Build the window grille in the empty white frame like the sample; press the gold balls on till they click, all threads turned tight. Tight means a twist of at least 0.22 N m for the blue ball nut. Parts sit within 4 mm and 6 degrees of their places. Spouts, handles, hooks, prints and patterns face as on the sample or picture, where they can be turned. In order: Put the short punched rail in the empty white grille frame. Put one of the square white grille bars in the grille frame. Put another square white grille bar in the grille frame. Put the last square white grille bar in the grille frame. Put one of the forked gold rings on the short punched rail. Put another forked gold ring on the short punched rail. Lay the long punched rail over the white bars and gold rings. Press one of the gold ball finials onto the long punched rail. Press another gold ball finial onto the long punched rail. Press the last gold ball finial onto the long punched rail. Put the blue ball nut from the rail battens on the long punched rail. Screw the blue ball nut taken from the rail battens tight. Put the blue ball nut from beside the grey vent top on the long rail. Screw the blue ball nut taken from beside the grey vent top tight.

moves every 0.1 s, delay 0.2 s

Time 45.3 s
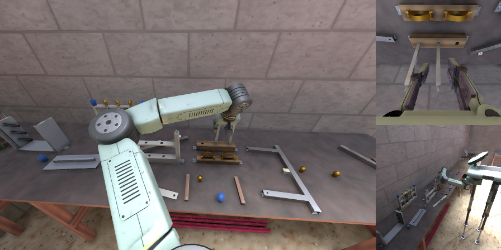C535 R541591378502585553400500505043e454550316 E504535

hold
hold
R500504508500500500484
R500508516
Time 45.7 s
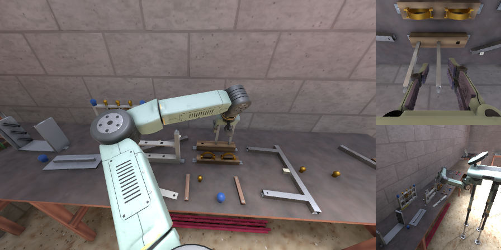C535 R541591379503584553400500505043e454551317 E504535

R501511521
R501511523500500500483
R501510520
R501508515
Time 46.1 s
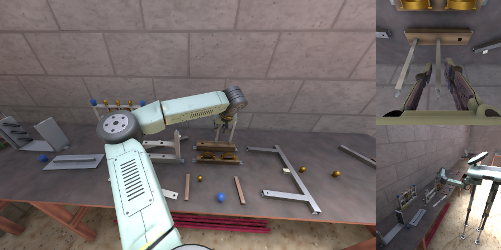C535 R541595386503585553400500505024e456553318 E504535

R500504508
hold
hold
R500499500501500500481
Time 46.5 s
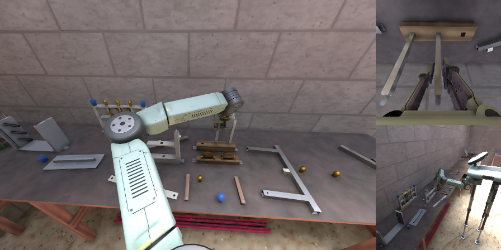C535 R541598391503585553400500505019e458555321 E504535

hold
hold
hold
hold
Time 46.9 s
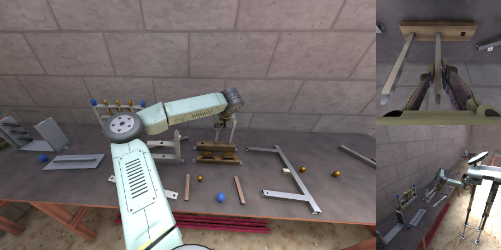C535 R541598391503584554400500505012e458555320 E504535

hold
hold
hold
R501492499
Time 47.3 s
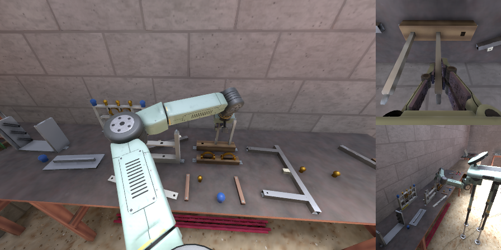C535 R541598391503584554400500505011e458555320 E504535

R500482499
R500473500
R500469500
R500462500e506489499
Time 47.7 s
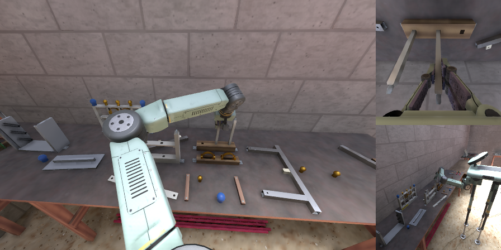C535 R541593391503584554400500505011e458553320 E504535

R500459500e508498504
R500466500e508500505
R500477500
R500488500
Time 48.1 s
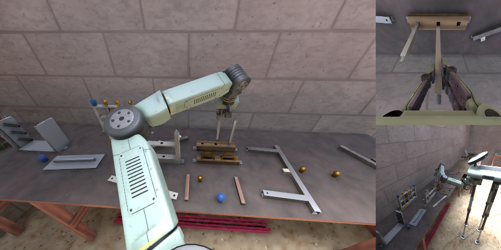C535 R541577391503584553400500505011e461550320 E504535

hold
hold
hold
hold
hold
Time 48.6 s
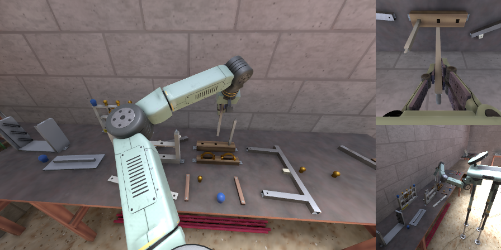C535 R542573391503584554400500505011e462549320 E504535

R491498500
R480496500
R466493501
R455492501
R448491501
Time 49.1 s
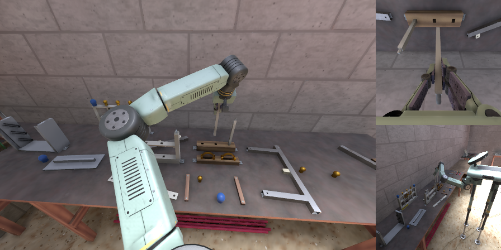C535 R536572391503584554400500505011e459549319 E504535

R447491500
R446491498e471508478
R446491496e473509478
R446491493
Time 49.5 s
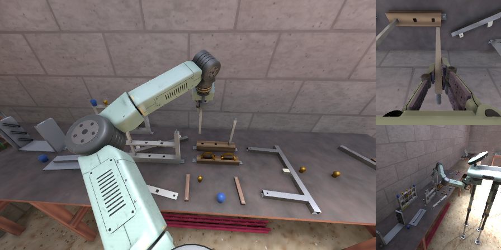C535 R516569391503584554400500505011e446551310 E504535

R447491489
R448491486
R448491484499499501500
R449491481
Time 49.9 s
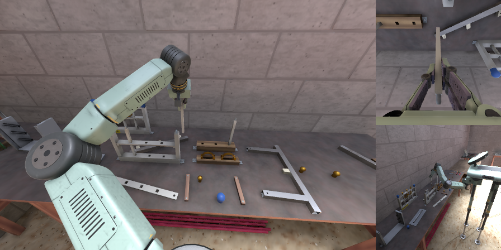C535 R493565388503584554400500506011e434555299 E504535

R450491479
R451492477
R452493476
R454495477e485513471
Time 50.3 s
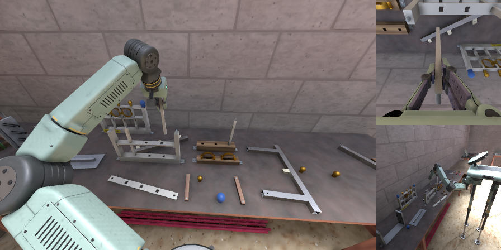C535 R470561380502585553400500505011e424557285 E504535

R459499480
R474507488500500501500
R487512494
R497510498
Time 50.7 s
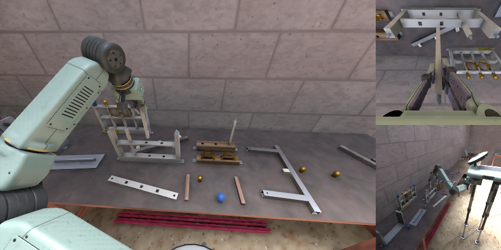C535 R449560370502584553400499505011e418562273 E504535

hold
hold
hold
hold
hold
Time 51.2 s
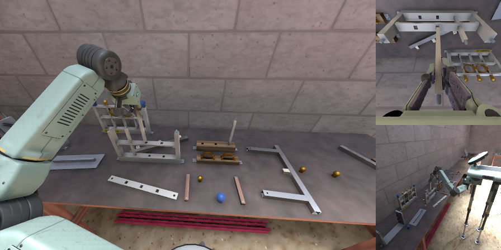C535 R448563369502584553400499505011e416565270 E504535

hold
R501503500
R501507501
R500508500
R500508500
R500507500
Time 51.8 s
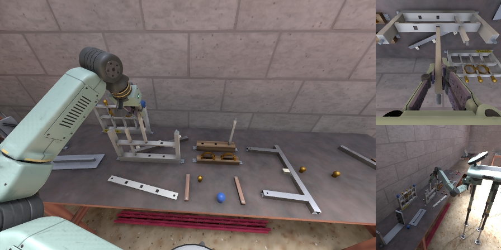C535 R448565369502584554400499505011e416566269 E504535

R500506500
hold
hold
hold
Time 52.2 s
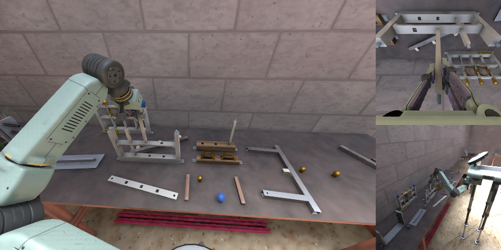C535 R448569369502584554400499505011e416568269 E504535

R500507499
R500515499
R500524500
R500529500
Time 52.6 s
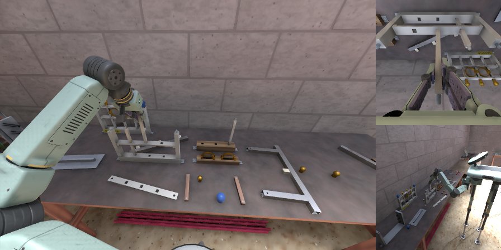C535 R448571369501584554400499505011e415569269 E504535

R499531499
R500528499
R500523499
R500516500
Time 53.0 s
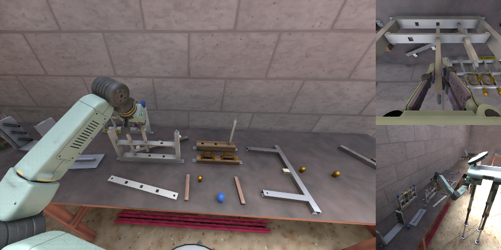C535 R448583369502584554400499505011e414577266 E504535

R500511500
R500508500
R500506500
R500505499
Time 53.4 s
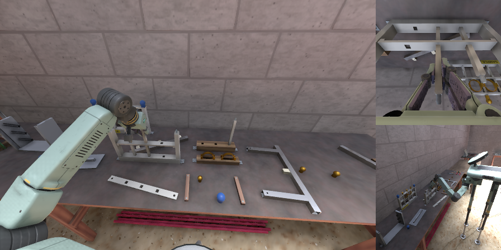C535 R448591369502584554400499505011e413582264 E504535

hold
hold
hold
R500505500
